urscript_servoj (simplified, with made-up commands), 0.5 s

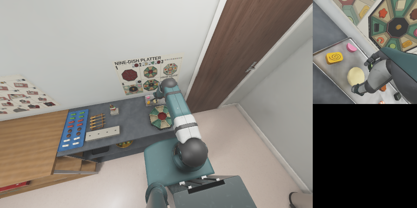R joints -1 80 74 -11 -4, 702 24 42, 0 -4 -100, 100 7 0, 44, tips 15 7 125, 15 87 125, 6 44 74. Torso joints 865. Base. Camera 10 159 985, 55 -11 -83, -20 -98 0
servoj([-0.0169, 1.3893, 1.2975, -0.1889, -0.0677])
rq_move(139)
set_thumb([0.015, 0.007, 0.125])
set_index([0.015, 0.087, 0.125])
set_middle([0.006, 0.044, 0.074])
set_torso([0.865])
set_base([0.000, 0.000, 0.0000])

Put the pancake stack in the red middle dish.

servoj([-0.0176, 1.4162, 1.2770, -0.1995, -0.0668])
rq_move(138)
set_thumb([0.015, 0.006, 0.125])
set_middle([0.006, 0.044, 0.075])
set_base([0.000, 0.000, 0.0003])
